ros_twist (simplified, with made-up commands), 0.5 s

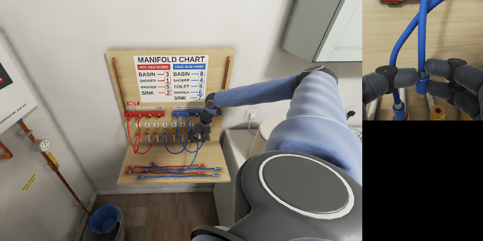R 586 -764 165, 24 -2 -97, 76 63 18, 8, tips 0 -17 159, 15 11 160, -15 17 161. Base. Head -48 37. Camera 112 -77 964, 53 -59 -60, -74 -67 0

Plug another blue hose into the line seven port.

twist: {linear: {x: 0.079, y: -0.005, z: -0.009}, angular: {x: 0.00, y: 0.00, z: 0.00}}
gripper: {position: 0.000}
thumb: {thumb_x: 0.000, thumb_y: -0.006, thumb_z: 0.004}
index: {index_x: 0.000, index_y: 0.005, index_z: 0.004}
middle: {middle_x: 0.000, middle_y: 0.006, middle_z: 0.002}
cmd_vel: {linear: {x: 0.000, y: 0.000}, angular: {z: 0.000}}
head: {pan: 0.00, tilt: 0.00}
